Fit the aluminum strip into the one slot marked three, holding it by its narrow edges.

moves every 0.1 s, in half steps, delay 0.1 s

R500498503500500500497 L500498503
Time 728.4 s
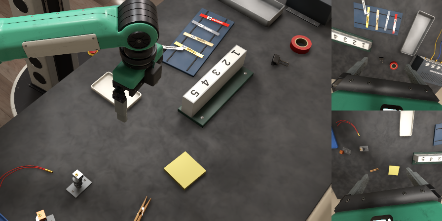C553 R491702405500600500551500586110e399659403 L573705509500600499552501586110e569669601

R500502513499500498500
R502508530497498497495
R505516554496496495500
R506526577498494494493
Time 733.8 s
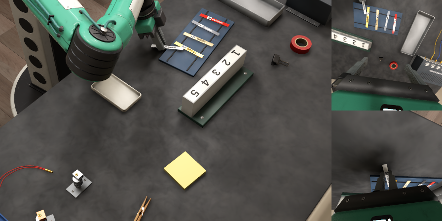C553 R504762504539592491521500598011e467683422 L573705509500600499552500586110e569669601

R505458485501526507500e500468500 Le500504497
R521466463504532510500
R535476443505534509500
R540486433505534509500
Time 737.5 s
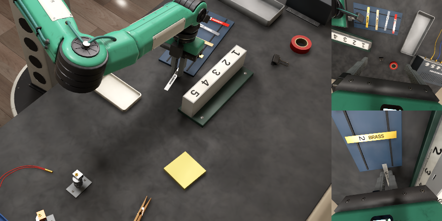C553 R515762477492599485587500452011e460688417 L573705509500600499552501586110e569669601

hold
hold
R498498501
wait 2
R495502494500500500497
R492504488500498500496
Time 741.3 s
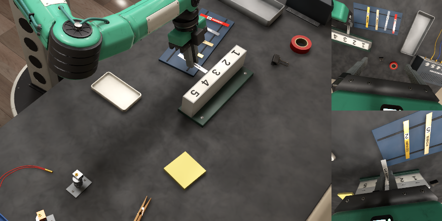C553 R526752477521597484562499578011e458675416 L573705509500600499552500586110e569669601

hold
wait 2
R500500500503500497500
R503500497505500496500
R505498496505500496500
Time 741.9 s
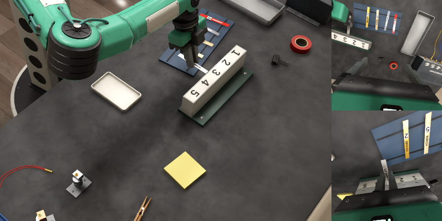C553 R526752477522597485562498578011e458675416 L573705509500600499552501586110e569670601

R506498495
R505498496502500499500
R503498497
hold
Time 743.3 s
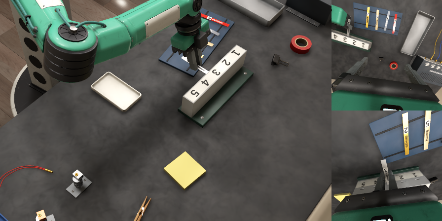C553 R529752475523597487562495578011e456676415 L573705509500600499552500586110e569670601

hold
R503500497
R508500493
R509498492
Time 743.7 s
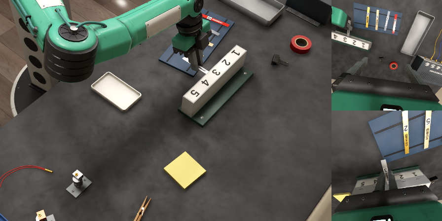C553 R530752474523596487562495578011e456676415 L573705509500600499552500586110e569669601

R509498492
R508498493
R506498495
R505498496
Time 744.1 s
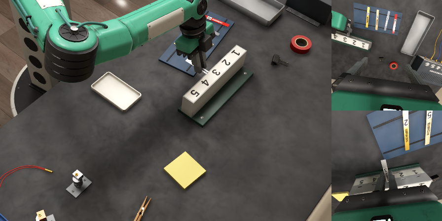C553 R532752472523597487562495578011e456676415 L573705509500600499552500586110e569670601

R503498497
R503498497
hold
hold
R502498499
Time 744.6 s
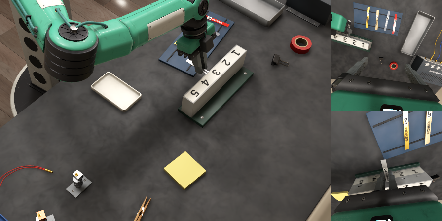C553 R532752472522597488562495578011e456676415 L573705509500600499552500586110e569670601

R500498500499500498529
hold
hold
hold
R497496503
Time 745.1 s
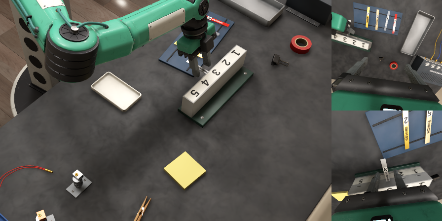C553 R532752472523597487562496578040e456676415 L573705509500600500552500586110e569670601

R490484506
R484470512
R477450520
R470434526
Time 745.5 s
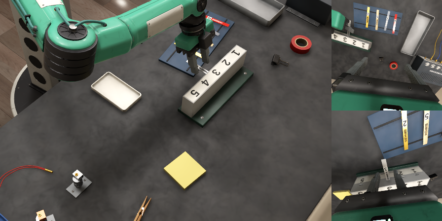C553 R531749473523596487562495578040e456674415 L573705509500600499552500586110e569669601

R468430527
R468436525e490460498
R476450518
R485466513501500502500
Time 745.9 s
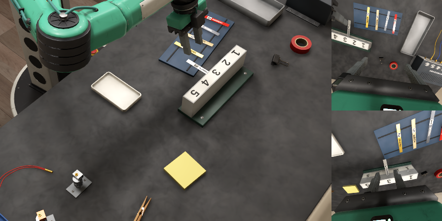C553 R524735478523596487562495578040e454666414 L573705509500600499552500586110e569670601

R491484508
hold
hold
hold
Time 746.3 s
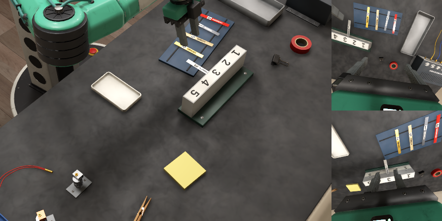C553 R522730480523597488562495578040e453664415 L573705509500600499552500586110e569670601

hold
hold
hold
hold
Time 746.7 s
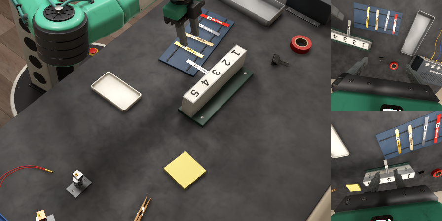C553 R522731480523597488562495578040e453664415 L573705509500600499552500586110e569670601

hold
hold
hold
hold
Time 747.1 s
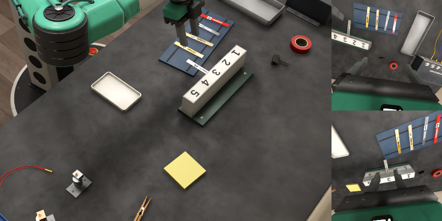C553 R522731480523597488562495578040e453664415 L573705509500600499552500586110e569670601

done
